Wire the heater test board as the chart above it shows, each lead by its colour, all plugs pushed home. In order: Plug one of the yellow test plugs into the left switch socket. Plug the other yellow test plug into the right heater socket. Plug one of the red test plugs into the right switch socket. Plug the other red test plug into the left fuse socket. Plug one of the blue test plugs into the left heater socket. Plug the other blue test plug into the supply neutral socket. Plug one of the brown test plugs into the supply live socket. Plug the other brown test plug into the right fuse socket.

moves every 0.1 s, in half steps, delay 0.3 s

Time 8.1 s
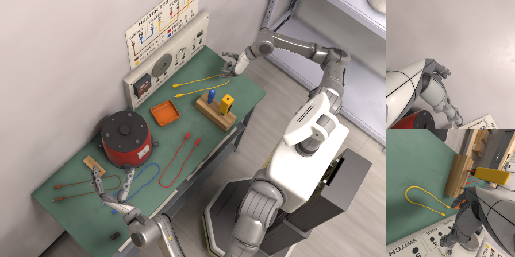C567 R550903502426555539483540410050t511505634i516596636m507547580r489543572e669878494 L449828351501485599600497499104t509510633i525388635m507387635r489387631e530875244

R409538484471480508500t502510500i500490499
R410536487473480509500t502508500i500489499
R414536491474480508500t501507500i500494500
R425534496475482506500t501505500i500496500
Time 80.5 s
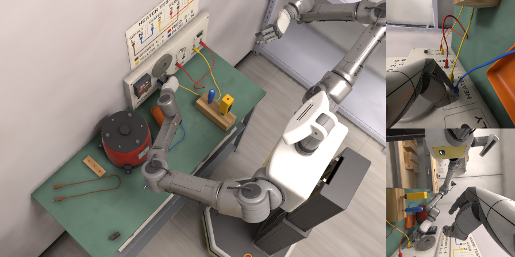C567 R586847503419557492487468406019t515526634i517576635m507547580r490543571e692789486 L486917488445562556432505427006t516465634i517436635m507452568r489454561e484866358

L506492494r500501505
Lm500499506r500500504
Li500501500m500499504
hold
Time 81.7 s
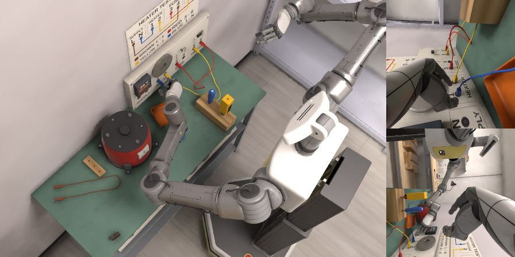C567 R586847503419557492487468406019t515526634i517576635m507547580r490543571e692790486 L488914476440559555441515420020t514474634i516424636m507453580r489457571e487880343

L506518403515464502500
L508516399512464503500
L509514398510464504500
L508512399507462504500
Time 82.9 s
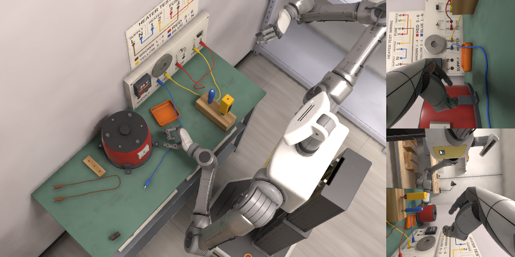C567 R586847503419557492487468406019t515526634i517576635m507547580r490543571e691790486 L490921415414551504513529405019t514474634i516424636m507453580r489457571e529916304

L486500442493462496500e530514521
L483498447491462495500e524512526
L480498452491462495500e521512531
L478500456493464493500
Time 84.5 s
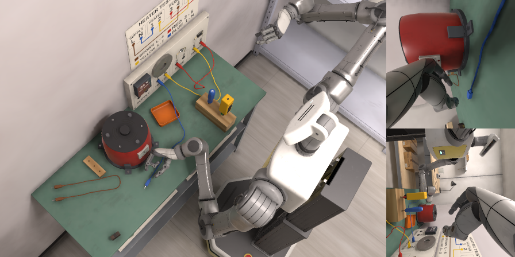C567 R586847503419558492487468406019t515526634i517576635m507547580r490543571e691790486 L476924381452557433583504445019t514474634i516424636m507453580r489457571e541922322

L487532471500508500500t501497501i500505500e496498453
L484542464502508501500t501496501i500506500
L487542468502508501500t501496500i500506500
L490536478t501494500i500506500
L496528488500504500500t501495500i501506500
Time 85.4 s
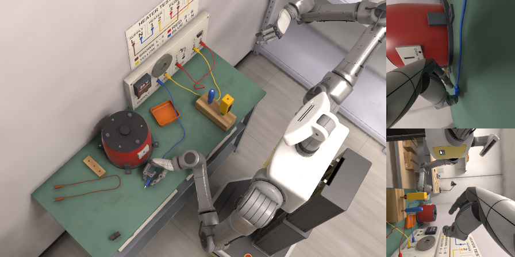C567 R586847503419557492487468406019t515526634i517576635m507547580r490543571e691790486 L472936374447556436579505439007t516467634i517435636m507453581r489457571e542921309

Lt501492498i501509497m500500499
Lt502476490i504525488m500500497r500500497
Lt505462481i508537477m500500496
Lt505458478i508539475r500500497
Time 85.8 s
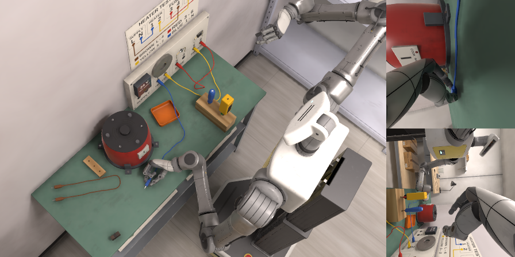C567 R586847503419557492487468406019t515526634i517576635m507547580r490543571e691790486 L472936374447556437579505439003t516464635i518438637m507453581r489457571e542921309

Lt506458478i508539476m500500497r500500497
Lt505458478m500500497r500500497
L503496499t505459478m500500497r500500497
L509478505498504499500t505459478m500500497r500499497
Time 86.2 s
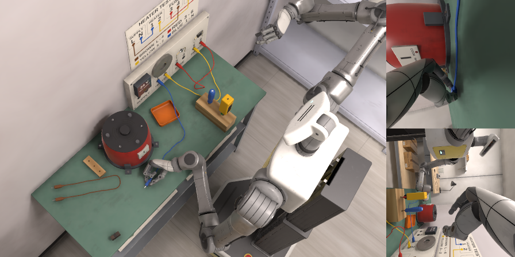C567 R586847503419558492487468406019t515526634i517576635m507547580r490543571e691790486 L472937374447556437579505439000t516463634i518441635m507453577r489457568e542921309

L518458513497512498500t505459478m500500497r500499497
L530452531495522497500t505460479m500500497r500499497
L540456546491530495500t505460479m500500497r500499497e484498514
L542462554490532494500t505460479m500500497e481496519
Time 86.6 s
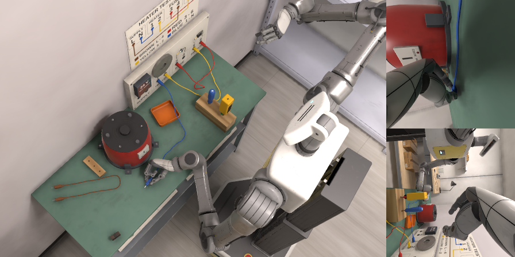C567 R586847503419558492487468406019t515526634i517576635m507547580r490543571e691790486 L474932376445556438576503435000t516462634i518440635m507453573r489456564e542921309

Re503508502 L540470557491534492500t505460479m500499497r500499498e484498523
L536476560493534493500t505460479r500499499
L534480563491534495500t505460479i509540475
L530482566491534495500t505460479
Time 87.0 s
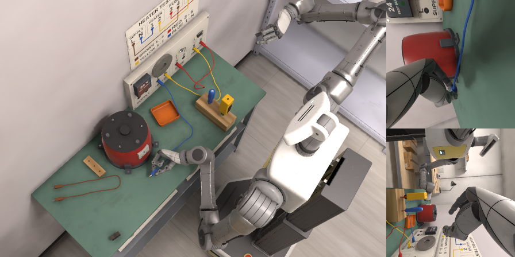C567 R586847503419558492487468406019t515526634i517576635m507547580r490543571e692790486 L481924386435555447561496421000t516462634i518440635m507453569r489455561e539921313

L525484567491536495500t505460479
L521486569491536495500t505460478
L516488569491534495500t505460478e465486537
L513490571491534495500t505460479
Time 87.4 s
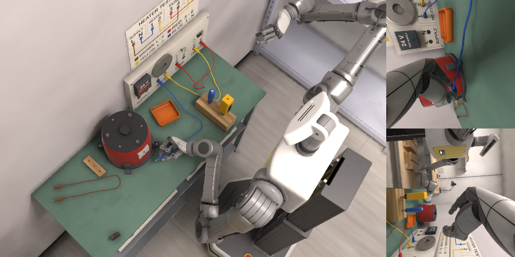C567 R586847503419557492487468406019t515526634i517576635m507547580r490543571e692791486 L488920401425554462539488408000t516462634i517440635m507452568r489454560e535920320

L508490571492536498500t505460479i509540475
L504492570492536498500t505460479
L500494568492536498500t505460479
L496496568492536498500t505460479
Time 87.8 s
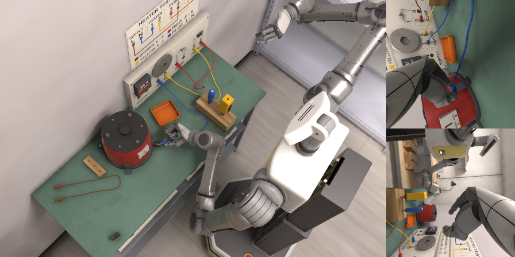C567 R586847503419558492487468406019t515526634i517576635m507547580r490543571e692790486 L491918418419554478513480403000t516462634i517440635m507452568r489454560e528917328

L491496567493536500500t505460479
L488496565493536500500t505460479
L484498563493536500500t505460479
L481500561493536500500t505460479
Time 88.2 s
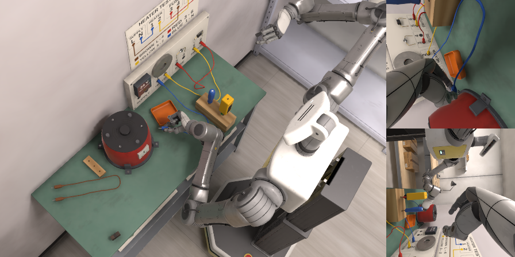C567 R586847503419558492487468406019t515526634i517576635m507547580r490543571e692790486 L491917435416554496487473404000t516462634i517440635m507452568r489454560e519912335

L480500558493536500500t505460479
L479500557492536502500t505460479
L474502557492536502500t505460479
L472504553494534501500t505460479
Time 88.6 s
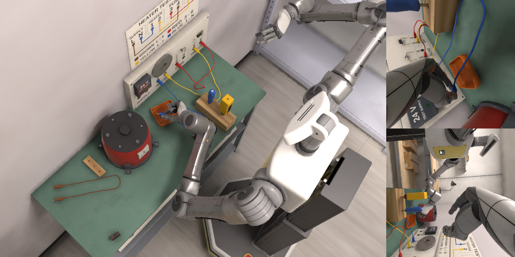C567 R586847503419558492487468406019t515526634i517576635m507547580r490543571e692790486 L487917450417553515463467413000t516462634i517440635m507452568r489454560e509904341

L471504548494532501500t505460479
L472504542494526501500t505460479
L473504535496520500500t505460479
L477504526498514499500t505460479
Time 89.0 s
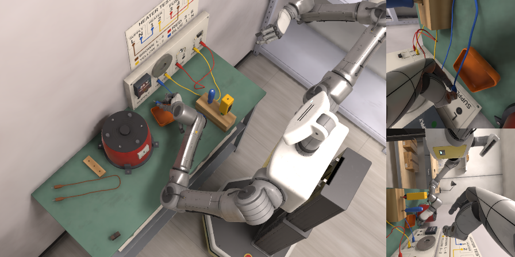C567 R586847503419558492487468406019t515526634i517576635m507547580r490543571e692790486 L482918465422552534442460429000t516462634i517440635m507452568r489454560e500894347

L483502516t505460479
L491500504t505460479
L497498498t505460479
Lt505460479
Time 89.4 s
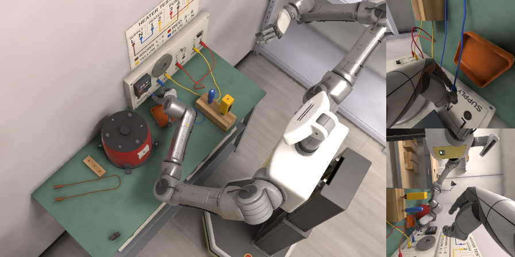C567 R586847503419558492487468406019t515526634i517576635m507547580r490543571e692790486 L477920471426553541435458437000t516462634i517440635m507452568r489454560e496888351

Lt505460479
Lt505460479
L498500499500498500500t505460479
L496502500500496500500t504460479
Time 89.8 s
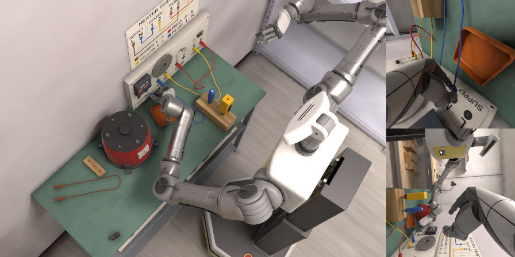C567 R586847503419557492487468406019t515526634i517576635m507547580r490543571e692790486 L477920472426553541435458437000t516462634i517440635m507452568r489454560e496888351

L494500501t504460479
L493498503t504460479
L492498505t504460479
L492498505t504460479
L492498505t504460479
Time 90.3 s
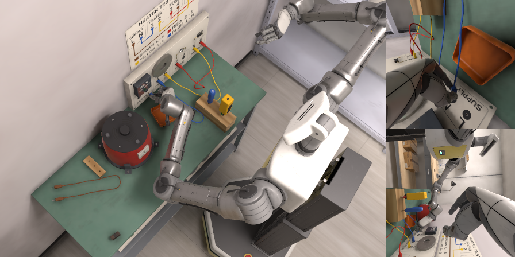C567 R586847503419558492487468406019t515526634i517576635m507547580r490543571e692790486 L476920473425553540436458436000t516462634i517440635m507452568r489454560e496888352

L492498505t504460479
L491498506t504460479
L490498505t504460479
Lt504460479
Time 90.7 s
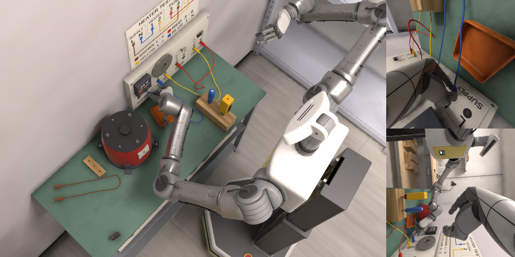C567 R586847503419557492487468406019t515526634i517576635m507547580r490543571e692790486 L474920474425553540436458436000t516462634i517440635m507452568r489454560e496887354

L494500501t504460479
Lt504460479
Lt504460479
Lt504460479
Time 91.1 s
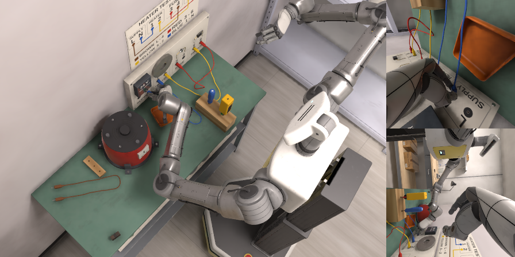C567 R586847503419557492487468406019t515526634i517576635m507547580r490543571e692790486 L473920475425553540436458436000t516462634i518440635m507452568r489454560e496887355

L490500505498502499500t504460479
L485500509498506496500t504460479
L482500510t506459479
L481502512t506459479
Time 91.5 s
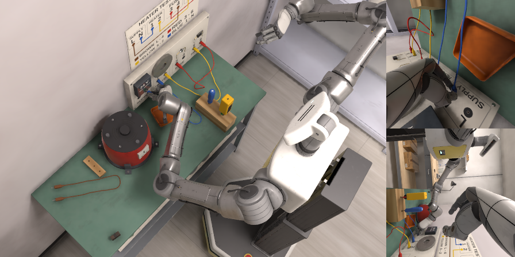C567 R587847503419557492487468406019t515526634i517576635m507547580r490543571e692790486 L473920475426554540435458437000t516462634i518440635m507452568r489454560e496886355

L484504511t506460479
L489502507t505459479
Lt505459479
Lt505459479
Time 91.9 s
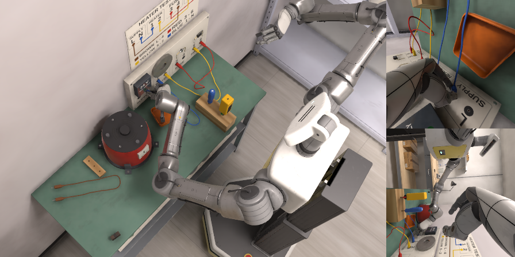C567 R587847503419557492487468406019t515526634i517576635m507547580r490543571e692791486 L472920476427555541434459438000t516462634i518441635m507452568r489454560e495884356

Lt503469486i506531483
L493502503t501489497i502511496
L497500501t500501500i500499500
L499500497
L500498496i499499500
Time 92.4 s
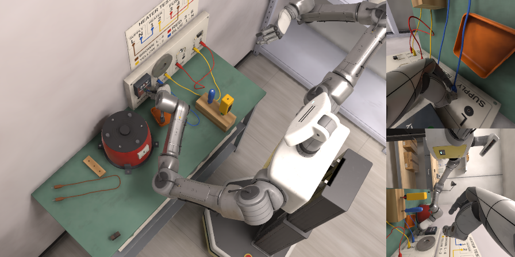C567 R587847503419557492487468406019t515526634i517576635m507547580r490543571e692791486 L472920476427555541434459438001t516463634i518441635m507452568r489454560e495884356

L510490492t500499500i499499500
L519480488t500501500i500497500
L525474487t499504499i499492499m500500502r500501503
L522474488t499508499i499488499m500500505r500502506
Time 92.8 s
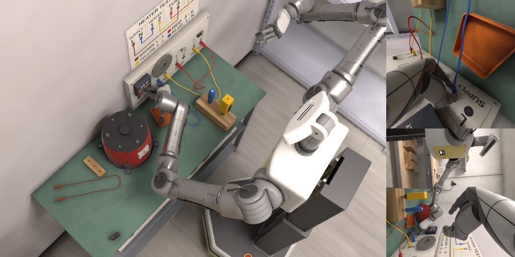C567 R586847503419558492487468406019t515526634i517576635m507547580r490543571e692790486 L472920476427555541433459438005t516466634i517439636m507452568r489454560e494885355

L515482491t499508500i499488500m500501504r500502508
L509490494m499501508r500502507
Lm499500505r500501505
Lm500499504r500500503
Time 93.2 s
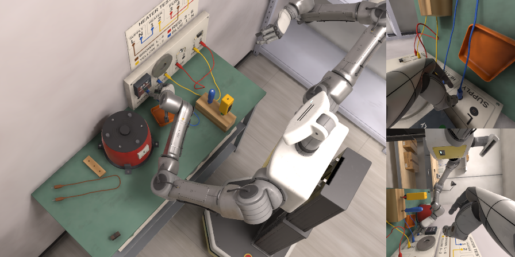C567 R586847503419557492487468406019t515526634i517576635m507547580r490543571e692790486 L477915474427555541433459438016t515472634i516427635m507452572r489456566e494885354

Lm500500502
Li500501500m500500502
L500494496t500499500m500500502
L501476484498498496500m500500502
L498456468498496492500m500500502
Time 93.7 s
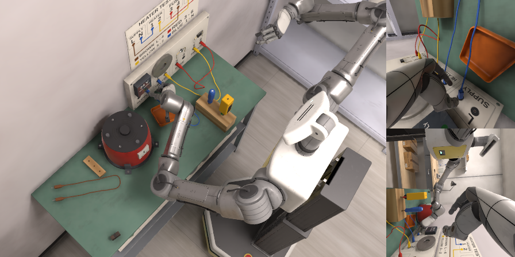C567 R586847503419557492487468406019t515526634i517576635m507547580r490543571e692790486 L477915474427555541433459438020t514475634i516424635m507453577r489456571e494885353

L487438449499494490500
L472428436499492486500
L461424429502490485500
L454428427506490487500
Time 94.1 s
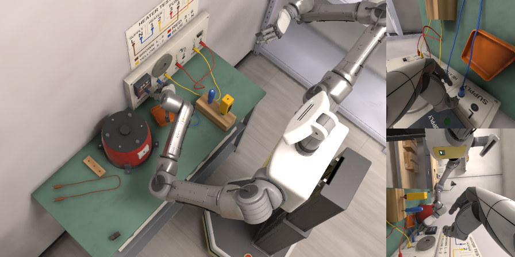C567 R586847503419557492487468406019t515526634i517576635m507547580r490543571e692790486 L477909469429558539433461437019t515474634i517424635m507453580r489456571e490882349

L446436427508490491500
L440444426510492492500
L436452425511492493500e486488428
L431458425515490495500
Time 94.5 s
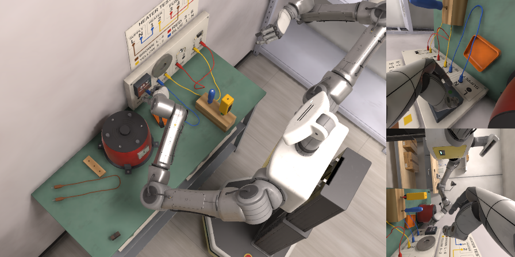C567 R586847503419557492487468406019t515526634i517576635m507547580r490543571e692790486 L468893454432564537434469431019t515474634i517424635m507453580r489456571e482876335

L426468426518488497500
L423478427518488497500
L421486426519488500500
L420494427521488501500
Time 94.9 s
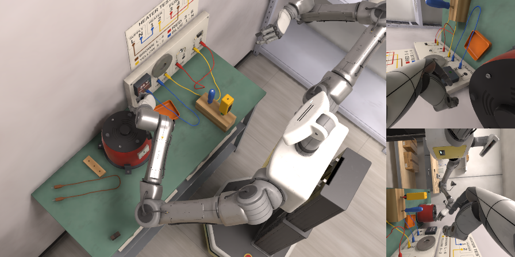C567 R586847503419557492487468406019t515526634i517576635m507547580r490543571e692790486 L454884439432563539438479424019t515474634i517424635m507453580r489456571e480874318

L419504429521486501500
L419512429521486501500
L421520430518484502500e526522455
L422528433518482502500
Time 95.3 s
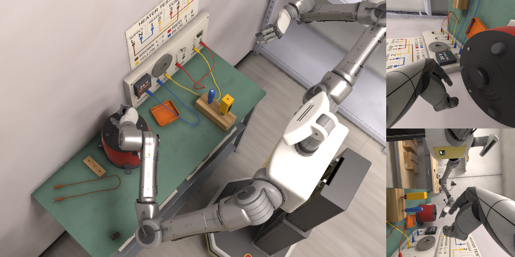C567 R586847503419557492487468406019t515526634i517576635m507547580r490543571e692790486 L437881423429558541445492417019t515474634i517424635m507453580r489456571e483874302

L423534434515480502500
L425538435513478501500
L429544435512476500500
L431548436509476501500
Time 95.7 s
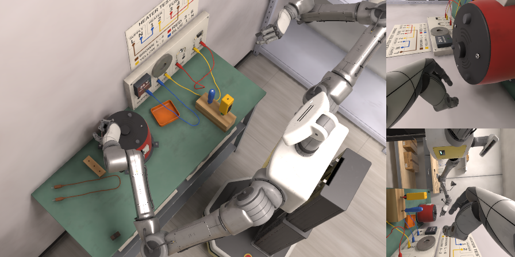C567 R586847503419557492487468406019t515526634i517576635m507547580r490543571e692790486 L419886409424552540455504411019t515474634i517424635m507453580r489456571e488878293

L435550438507474500500
L439554439506472499500e527546521
L441558440501470498500
L443562439498468499500
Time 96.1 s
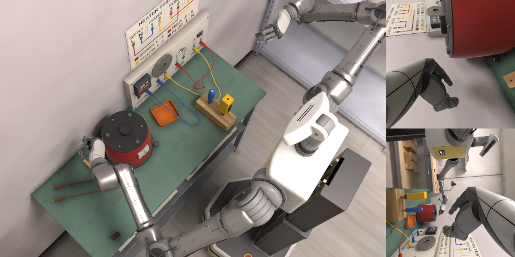C567 R586847503419558492487468406019t515526634i517576635m507547580r490543571e692790486 L403896394419549530471511405019t515474634i517424635m507453580r489456571e493884291

L447562441496464500500
L450562443492464498500
L461556453490468496500
L471548463490472496500
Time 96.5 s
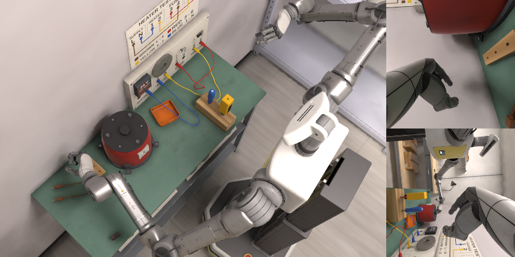C567 R586847503419558492487468406019t515526634i517576635m507547580r490543571e692790486 L389909380415551512493512401019t515474634i517425635m507453580r489456571e499893297

L481536477492480498500
L490524486494488499500
L497512493497492501500
hold
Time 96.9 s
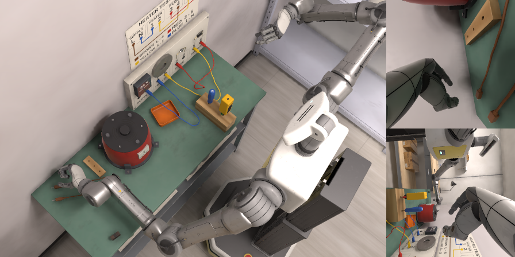C567 R586847503419558492487468406019t515526634i517576635m507547580r490543571e692790486 L380921369416553490516506401019t515474634i517425635m507453580r489456571e501898307

hold
L501498498
L499502497t500499500
L494516499t501496500i500504500
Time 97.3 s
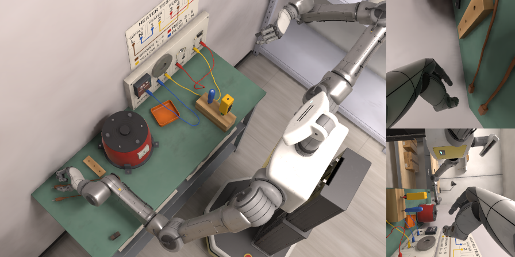C567 R586847503419558492487468406019t515526634i517576635m507547580r490543571e692790486 L380923368416553486519505402019t515474634i517425635m507453580r489456571e502900310

L488532500
L487540499501502498500t501496500i500504500
L488542497t501496500i500504500
L492536498i500504500
